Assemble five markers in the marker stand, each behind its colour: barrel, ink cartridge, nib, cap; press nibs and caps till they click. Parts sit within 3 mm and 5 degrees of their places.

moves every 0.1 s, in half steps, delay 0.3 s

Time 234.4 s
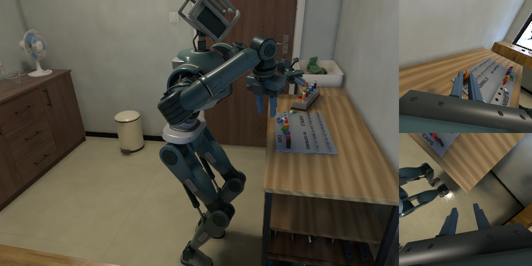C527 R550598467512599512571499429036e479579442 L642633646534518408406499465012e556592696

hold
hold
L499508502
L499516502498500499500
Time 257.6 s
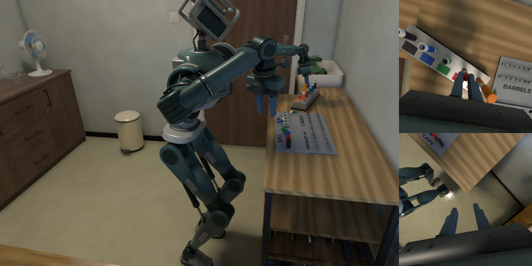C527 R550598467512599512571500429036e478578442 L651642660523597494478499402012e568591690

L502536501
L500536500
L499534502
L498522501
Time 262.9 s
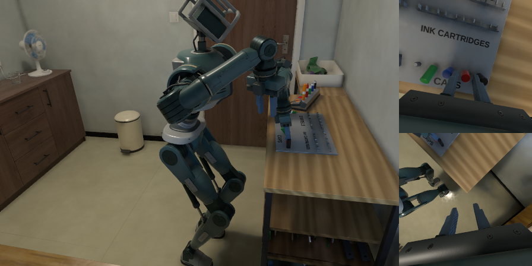C527 R550598467512599512571500429036e478577442 L593664544522597495480499402025e600603620

L500466500
L500432500
L500408500
L499396502
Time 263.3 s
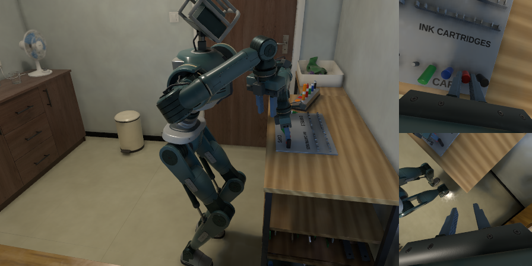C527 R550598467512599512571500429036e478577442 L593663544522597495480499402018e600602620

L503392505
L507398517
L525422549
L541448584500502500500
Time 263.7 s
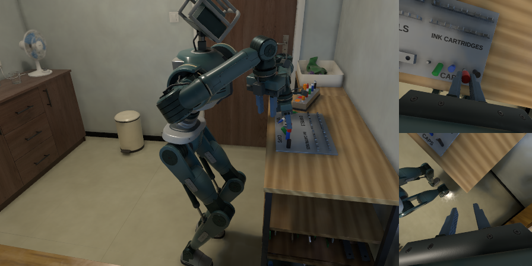C527 R550598467512599512571500429036e478577442 L593646544523597494480499402018e601594621

L551474606
L554490611
L555498613
L557498616
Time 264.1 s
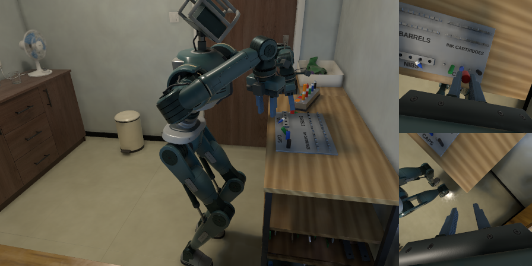C527 R550598467512599512571500429036e478577442 L598628555523597494479499402018e601586631

L557498616e454498603
L557498614
L555498613
L555498615
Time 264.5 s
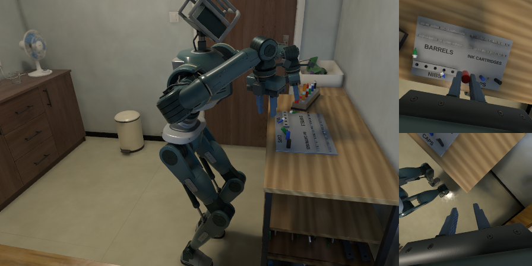C527 R550598467512599512571500429036e478577442 L610627579523597494479499402018e595588657

L557496616
L557496614
L555498613502502501500
L555498613
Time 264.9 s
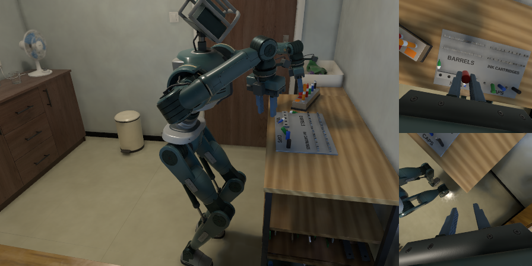C527 R550598467512599512571500429036e478578443 L622626604523597494479499402018e583588676

L557496616
L557496616501500498500
L557498616
L553500608
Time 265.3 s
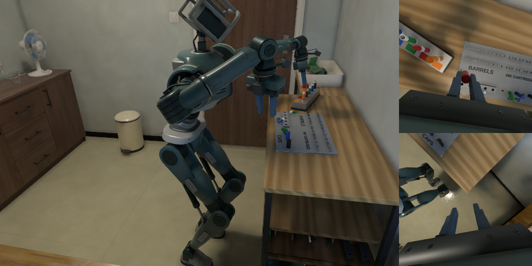C527 R550598467512599512571500429036e478578443 L635626628522597494478499402018e573589686

L541514584e496498501
L527526554e498498499
L513520525e498498501
L505506506
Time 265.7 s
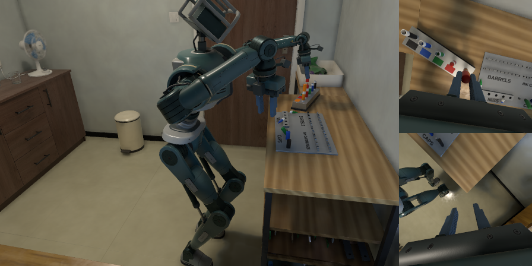C527 R550598467512599512571500429036e478578443 L647625653522597494478499402018e569590689

hold
hold
hold
hold
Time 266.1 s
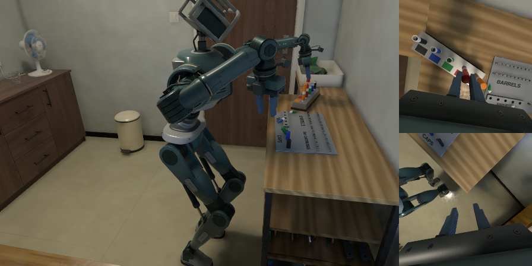C527 R550598467512599512571499429036e478577442 L651629660523597494478499402018e569589689

L500510500
L500520500
L500528500
L500532500
L500534500
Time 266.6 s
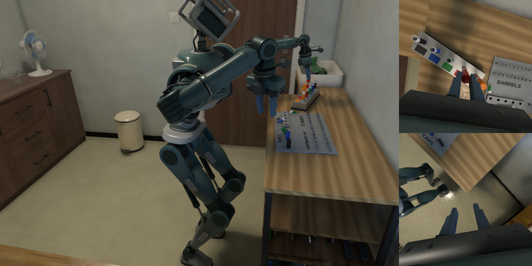C527 R550598467512599512571500429036e478577442 L651631660523597494478499402018e568590689

L500534500
L500528500
L502524499
L502528501
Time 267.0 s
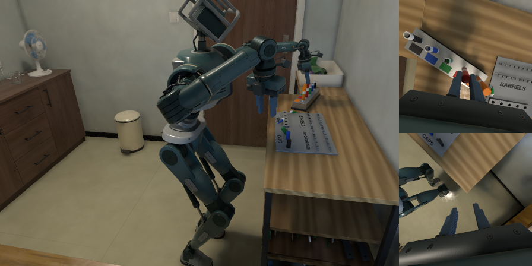C527 R550598467512599512571500429036e478577442 L651638660523597494478499402018e568591690

L501534502
L501536502
L499534502501502504500
L497522503
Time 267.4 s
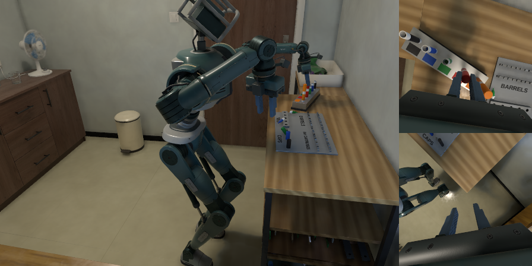C527 R549598466513598512571499429036e478577442 L652639659525597494479499402018e568591690

L497510503
L498496501
L498486501
L498484499
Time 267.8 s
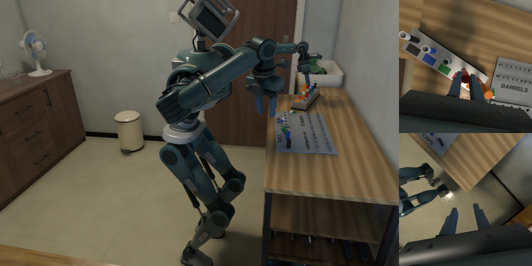C527 R550598467512599512571500429036e478578442 L651639660524597494478499403018e568591690

hold
hold
hold
L500508500
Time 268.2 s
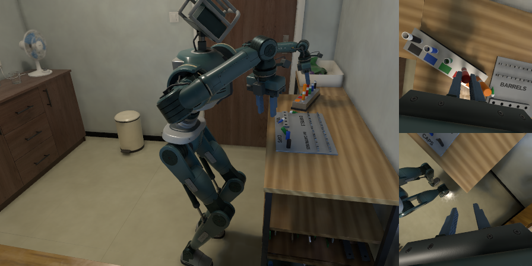C527 R550598467512599512571500429036e478577442 L651637660523597494478499403018e568591690

L500516500500500500513
L500514500
hold
hold
L500494500
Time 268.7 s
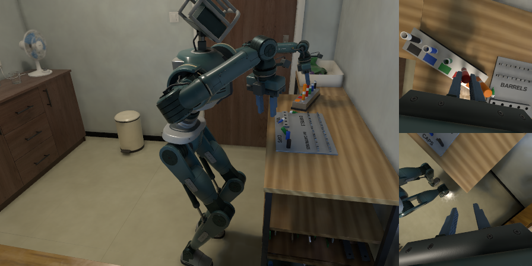C527 R550598467512599512571500429036e478577442 L651638660524597494478499403019e568591690

L500466500
L497440495
L479438473502498507500
L458456447504494516503
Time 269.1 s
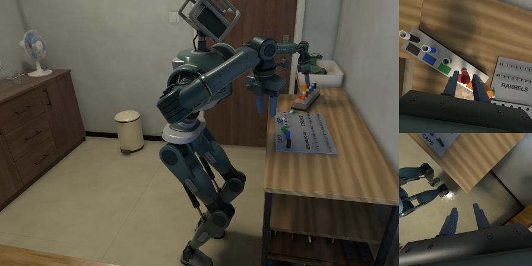C527 R550598467512599512571500429036e478577442 L651638660523597494478499403031e568591690

L441498427504490526500
L430540416506486535500
L426560413507484540500e535506473
Re504506499 L428564415505486539500e535508469
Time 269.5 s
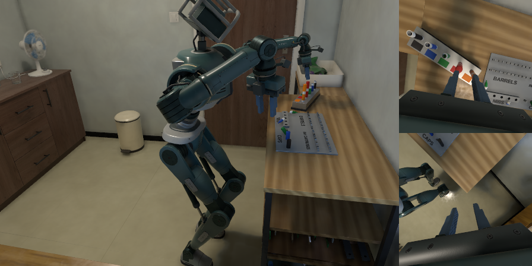C527 R550598467512599512571500429036e478577442 L646627654518598495480499402034e570590689

L440572429503488532500
L457582449501490523500
L475580471500494515500
L489568488
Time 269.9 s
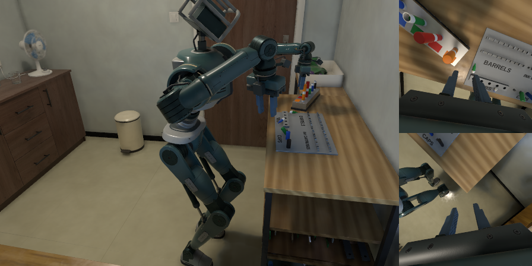C527 R550598467512599512571500429036e479578442 L629639634489599501491500400034e578592681

L497540497
hold
hold
hold
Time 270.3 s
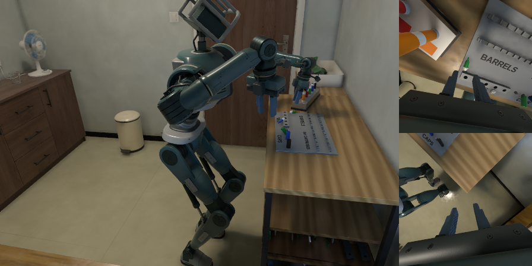C527 R550598467512599512571500429036e479578442 L625655629480598501495500400034e580596679

hold
L500516500
L501534498
L500542500
L502540501500498500500
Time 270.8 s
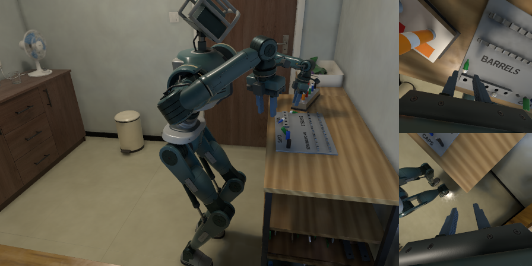C527 R550598467512599512571500429036e479578442 L625656629480598500495499400034e580596679

L500540500
L500536500
L500522500
L500508500
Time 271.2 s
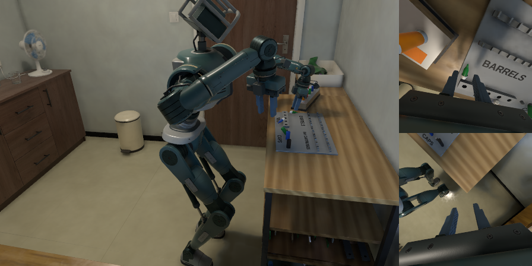C527 R550598467512599512571500429036e479578442 L625664628480598500495499400034e580599678

hold
L500500500500500500466
hold
hold
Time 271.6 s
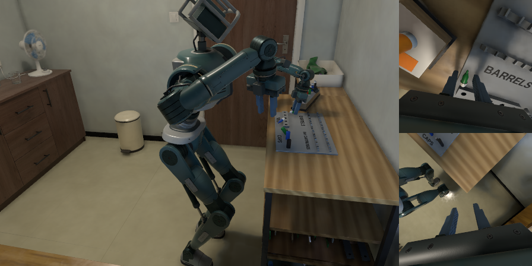C527 R550598467512599512571500429036e479578442 L625669628480598500496499400034e581600678

hold
hold
hold
hold
hold
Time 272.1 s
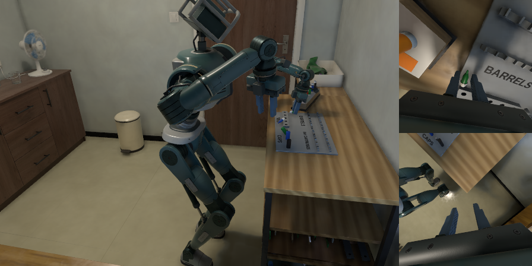C527 R550598467512599512571500429036e479578442 L625669628480598500496499400021e581600678

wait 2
L500468500
L500434500
L500410500
L500402500
